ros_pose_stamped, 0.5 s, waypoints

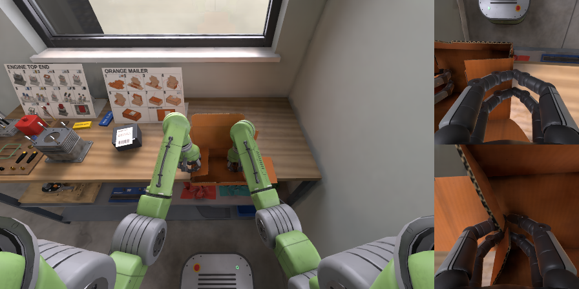R 512 -93 867, 2 0 -100, 1 100 0, 0, tips 18 -7 146, 18 8 146, -18 7 146, -18 -12 147. L 472 103 939, 2 -9 -100, -1 100 -9, 0, tips 19 15 147, 18 4 140, -18 5 141, -18 16 146. Base. Head 0 52. Camera 105 1 1560, 62 0 -79, 0 -100 0
right_pose: {position: {x: 0.5118, y: -0.0932, z: 0.8675}, orientation: {x: 0.003, y: 1.000, z: -0.002, w: 0.011}}
right_gripper: {position: 0.0000}
right_thumb: {thumb_x: 0.0180, thumb_y: -0.0069, thumb_z: 0.1458}
right_index: {index_x: 0.0184, index_y: 0.0082, index_z: 0.1458}
right_middle: {middle_x: -0.0184, middle_y: 0.0071, middle_z: 0.1457}
right_ring: {ring_x: -0.0184, ring_y: -0.0122, ring_z: 0.1466}
left_pose: {position: {x: 0.4721, y: 0.1033, z: 0.9391}, orientation: {x: -0.006, y: 0.999, z: -0.045, w: 0.009}}
left_gripper: {position: 0.0000}
left_thumb: {thumb_x: 0.0187, thumb_y: 0.0146, thumb_z: 0.1466}
left_index: {index_x: 0.0184, index_y: 0.0042, index_z: 0.1401}
left_middle: {middle_x: -0.0184, middle_y: 0.0053, middle_z: 0.1409}
left_ring: {ring_x: -0.0184, ring_y: 0.0158, ring_z: 0.1465}
base: {forward: 0.0000, left: 0.0000, turn_left: 0.000}
head: {pan: -0.002, tilt: 0.906}

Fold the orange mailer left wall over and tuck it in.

right_pose: {position: {x: 0.5026, y: -0.1096, z: 0.8725}, orientation: {x: -0.007, y: 1.000, z: 0.001, w: 0.002}}
right_gripper: {position: 0.0294}
right_thumb: {thumb_x: 0.0180, thumb_y: -0.0240, thumb_z: 0.1468}
right_index: {index_x: 0.0184, index_y: 0.0217, index_z: 0.1467}
right_middle: {middle_x: -0.0184, middle_y: 0.0216, middle_z: 0.1467}
right_ring: {ring_x: -0.0184, ring_y: -0.0255, ring_z: 0.1466}
left_pose: {position: {x: 0.4726, y: 0.1033, z: 0.9325}, orientation: {x: -0.005, y: 0.999, z: -0.046, w: 0.006}}
left_thumb: {thumb_x: 0.0186, thumb_y: 0.0085, thumb_z: 0.1447}
left_index: {index_x: 0.0184, index_y: 0.0012, index_z: 0.1431}
left_middle: {middle_x: -0.0184, middle_y: 0.0044, middle_z: 0.1429}
left_ring: {ring_x: -0.0184, ring_y: 0.0066, ring_z: 0.1435}
base: {forward: 0.0001, left: -0.0001, turn_left: -0.001}
